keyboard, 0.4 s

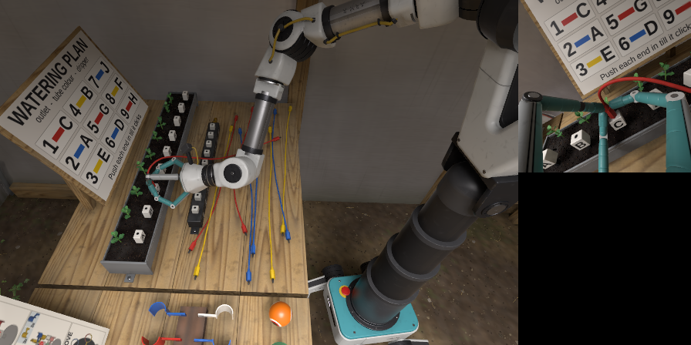R -324 668 533, -95 31 11, 32 81 49, 5, tips 0 -5 166, 13 7 168, -6 1 165. Base. Camera 786, 0 76 66, 100 -1 0

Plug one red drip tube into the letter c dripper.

> a1 r6 z4 thumb 0 -10 4 index 13 7 6 middle -9 3 5
